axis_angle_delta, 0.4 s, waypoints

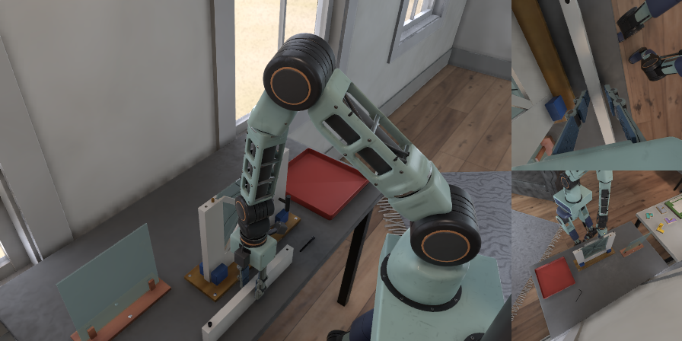R 385 -44 56, 1 -1 -100, -93 36 -1, 36. Base. Camera 191 581 934, 23 -76 -61, -95 -31 2

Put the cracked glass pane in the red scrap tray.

position: 0.0 0.1 14.8
base: 0.0 0.0 0.0
